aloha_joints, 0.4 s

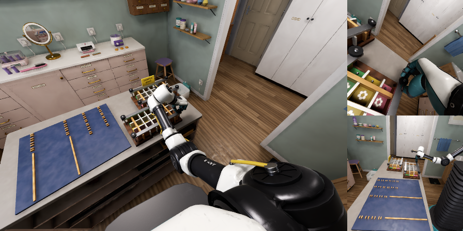R joints 35 -3 69 -42 -96 75, 554 -312 100, 1 -3 -100, 16 -99 3, 20, tips 11 30 123, 24 62 125, 7 67 125, -10 42 57, -22 42 51. Torso joints 433. Base. Head -26 48. Camera 67 -37 674, 60 -29 -75, -44 -90 0
[0.616, -0.058, 1.202, -0.725, -1.674, 1.315, 0.20, 0.011, 0.030, 0.123, 0.024, 0.062, 0.125, 0.007, 0.067, 0.125, -0.010, 0.042, 0.057, -0.022, 0.042, 0.051, 0.433, 0.000, 0.000, 0.000, -0.452, 0.838]

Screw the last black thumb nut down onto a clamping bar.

[0.643, -0.059, 1.156, -0.734, -1.721, 1.401, 0.05, 0.022, 0.056, 0.113, 0.022, 0.052, 0.121, 0.006, 0.050, 0.118, -0.010, 0.043, 0.056, -0.021, 0.041, 0.052, 0.433, 0.000, 0.000, 0.000, -0.452, 0.838]
